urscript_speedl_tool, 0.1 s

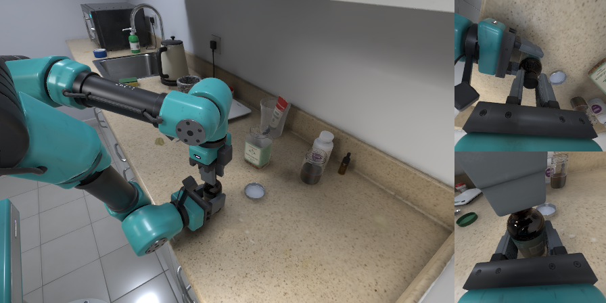R -29 470 426, 72 14 68, 69 0 -72, 47. L -30 392 424, 1 100 0, 55 -1 83, 24. Camera 518, 1 61 80, 100 -2 0

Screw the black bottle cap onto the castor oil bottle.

speedl(in_tool([0.000, 0.000, 0.000, 0.00, 0.00, 0.00]), a=5) # right
rq_move(154) # right
speedl(in_tool([0.000, 0.000, 0.000, 0.00, 0.00, 0.00]), a=5) # left
rq_move(254) # left
